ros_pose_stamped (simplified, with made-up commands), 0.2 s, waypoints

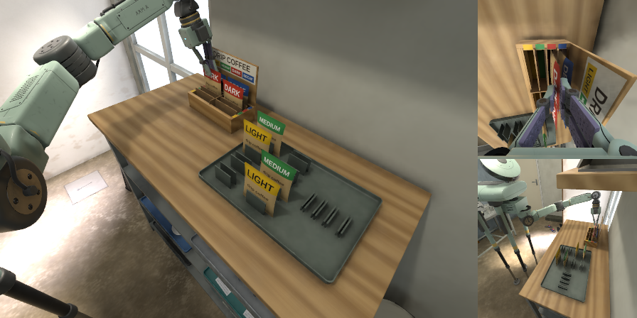R 867 108 151, 14 -29 -95, 96 -18 20, 7. Base. Camera 268 -412 502, 59 39 -71, 56 -83 2
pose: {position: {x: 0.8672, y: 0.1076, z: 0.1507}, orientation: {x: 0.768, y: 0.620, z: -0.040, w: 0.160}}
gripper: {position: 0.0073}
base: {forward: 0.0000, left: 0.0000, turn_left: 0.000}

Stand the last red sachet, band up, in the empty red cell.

pose: {position: {x: 0.8674, y: 0.1075, z: 0.1371}, orientation: {x: 0.768, y: 0.620, z: -0.040, w: 0.160}}
gripper: {position: 0.0075}
base: {forward: -0.0004, left: 0.0003, turn_left: 0.000}
